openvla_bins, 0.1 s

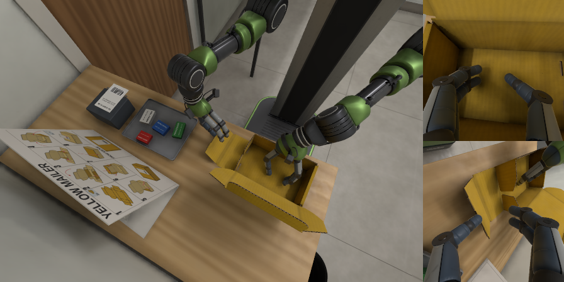R 20 -23 658, 53 73 43, 48 16 -86, 46, tips 0 -29 144, 12 34 147, -12 34 146. L 220 114 648, -17 83 52, -85 -39 34, 40, tips 0 28 146, 12 -28 147, -12 -29 147. Base. Camera 670, -5 -41 -91

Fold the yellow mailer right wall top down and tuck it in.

132 128 123 128 128 128 95 128 128 128 128 128 128 128 128 128 128 128 128 128 128 128 129 128 128 128 128 128 128 128 128 128 128 128 128
